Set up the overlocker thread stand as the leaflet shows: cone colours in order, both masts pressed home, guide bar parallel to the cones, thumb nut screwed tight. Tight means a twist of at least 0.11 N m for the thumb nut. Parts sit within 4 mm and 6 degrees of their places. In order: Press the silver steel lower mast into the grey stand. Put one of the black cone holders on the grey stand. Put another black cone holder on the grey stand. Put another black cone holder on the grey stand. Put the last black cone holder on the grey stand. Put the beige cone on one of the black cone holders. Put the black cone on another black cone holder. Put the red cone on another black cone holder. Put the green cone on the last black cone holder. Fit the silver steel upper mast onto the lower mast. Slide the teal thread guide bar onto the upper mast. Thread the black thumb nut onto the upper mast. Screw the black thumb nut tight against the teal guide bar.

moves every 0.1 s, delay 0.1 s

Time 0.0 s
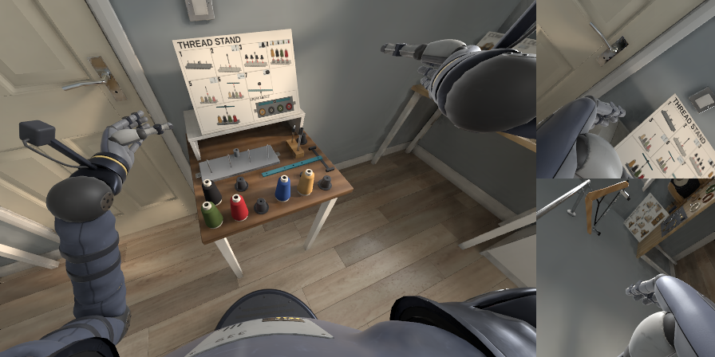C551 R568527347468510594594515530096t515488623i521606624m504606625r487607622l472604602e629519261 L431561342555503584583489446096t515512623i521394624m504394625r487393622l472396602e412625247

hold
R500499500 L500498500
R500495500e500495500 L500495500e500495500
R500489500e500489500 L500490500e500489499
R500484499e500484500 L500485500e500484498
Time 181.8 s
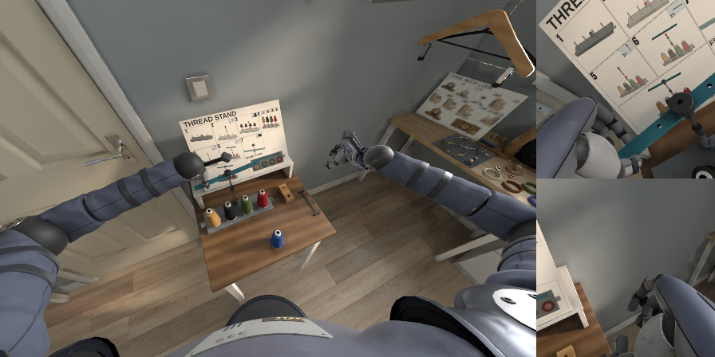C551 R558624373447582523540500592019t517523606i517571607m507543574r490540565l479540559e625579277 L441633353500600500543500410008t517472625i516443624m506456568r490460560l479460554e388585279

Lt499496499r499498500
Lt499498499i499494501m500500504r499499504l500500503
Lt499506500i499487501m500500505r500501504
L496498502500499500500t498509499i499486500r500501503
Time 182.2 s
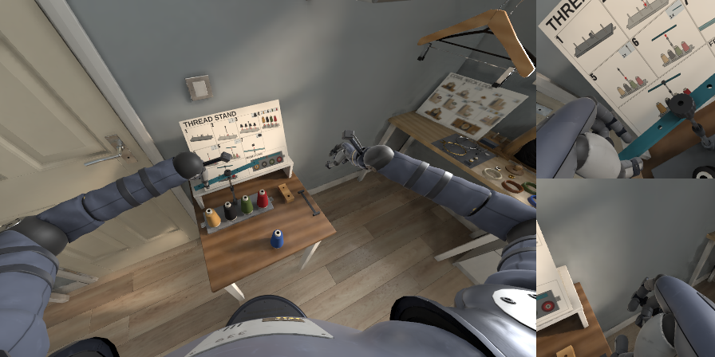C551 R558624373447582523540500592019t517523606i517571607m507543574r490540565l479540559e625579277 L441633353500600500542500409014t517475625i516438625m506456568r490459561l478460555e388585279

L496498502500498500500t497508499m500500502r500500502l500500502
L497498501t498505499m500500502r500500502
L499492500500499500500t498502499m500500503r500500502l500500502e499494502
L500484500t499500500r500500502e498491503
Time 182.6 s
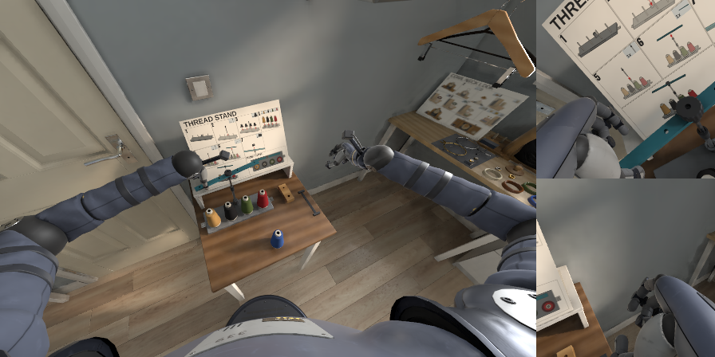C551 R558624373448582523540500592019t517523606i517571607m507543574r490540565l479540559e625579277 L440632353500600500544500410029t515485624i515425625m506456572r490460564l478460558e388585278

L503481501500498500500t500497500e501492506
L507483503500495500500t501497501r500500501l501500501
L513488506500491500500
L519494509500486500500l501501501
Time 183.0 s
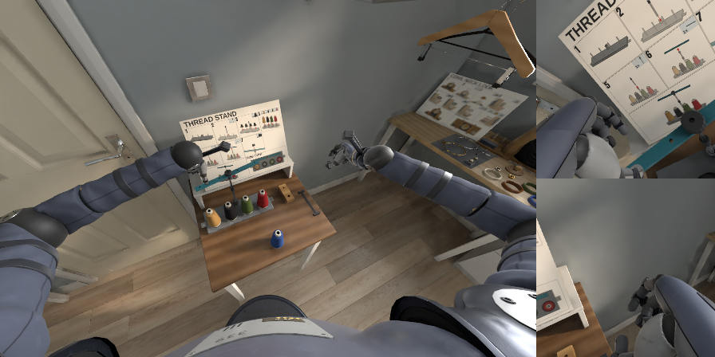C551 R558624373448582523540500592019t517523606i517571607m507543574r490540565l479540559e625579277 L442624354500600500549500413027t514483624i515425625m506456574r490460566l479460559e389582281

L522497511500483500500
L524499512500482500500
L524500511500482500500
L524500511500481500500
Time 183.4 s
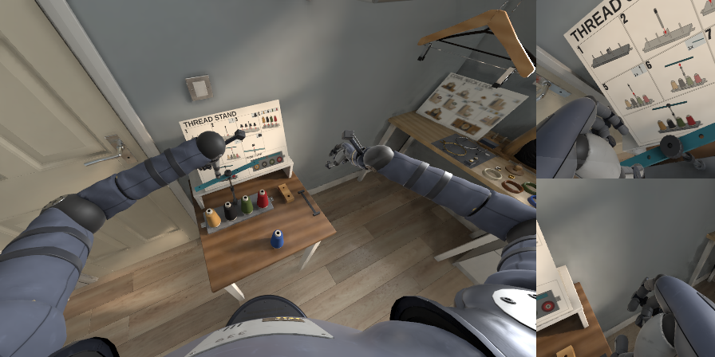C551 R558624373448582523540500592019t517523606i517571607m507543574r490540565l479540559e625579277 L451624359500600500569500427026t515482625i515425625m506456574r490460566l479461560e401584291

L521501510500483500500
L518503508500486501500
L511508505501491501500e519500508
L506514503501496500500
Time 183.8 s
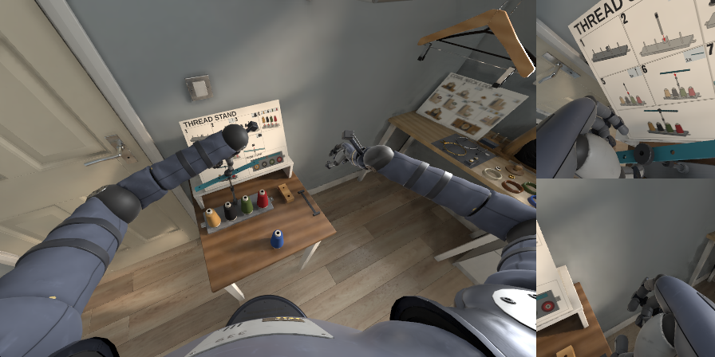C551 R558624373448582523540500592019t517523606i517571607m507543574r490540565l479540559e625579277 L459624363500600500584500445026t515482625i515425625m506456574r490460566l479461560e417585298

L501513501
L500507500
hold
hold
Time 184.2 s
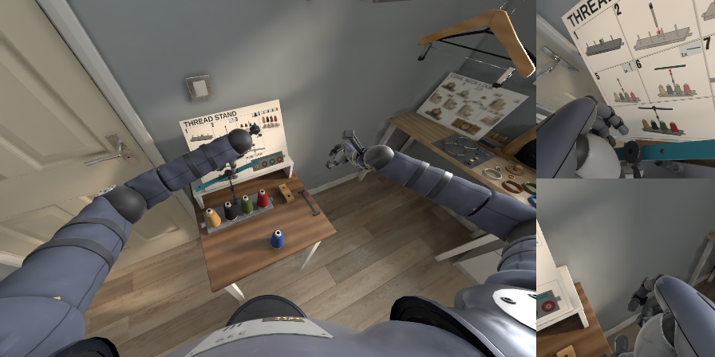C551 R558624373448582523540500592019t517523606i517571607m507543574r490540565l479540559e625579277 L460629363500600501585500447026t515482625i515425625m506456574r490460566l479461560e419586298

L500500499t500499500
L501501498499501500500t500495499i500503500
L502502497t501484497i501514498m500500498r500500498l500499498
L502502498t500495499i500504500m499500500r500499500l500500499
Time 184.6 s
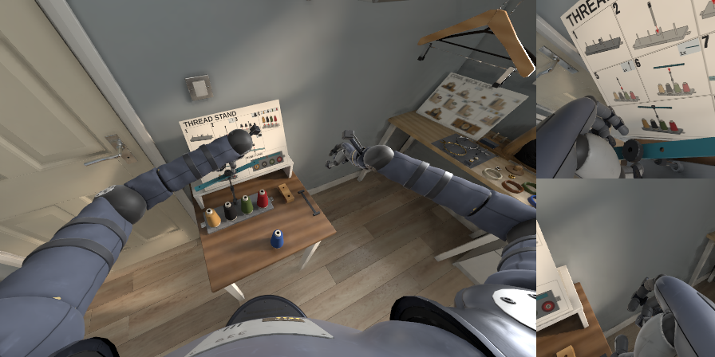C551 R558624373447582523540500592019t517523606i517571607m507543574r490540565l479540559e625579277 L460629363500600500584500446025t515481624i515426625m506456574r490460566l479461560e419586298

L501501499t501485497i501514497m500500498r500499498l500500498
Lt500507501i499493501m500500502r500500501l500500501
Lt500509501l500500501
Lt500502501i500500501m500500502
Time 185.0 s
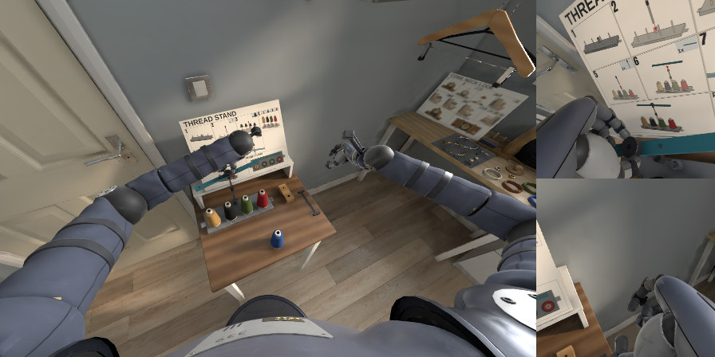C551 R558624373448582523540500592019t517523606i517571607m507543574r490540565l479540559e625579277 L461629362500600500584500446015t515474624i515431625m506457573r490460565l479461559e419587298

Lt501487498i502514498m500500498r500500498l500500499
Lt502475494i503524494m500500497r500500497l501500497
Lt500496500i500499500m500500501r500500501l500500501
Lt500494499i500506499m500500501r500500501l500500501
Lt501485496i502516495m500500498r500499499l500499499
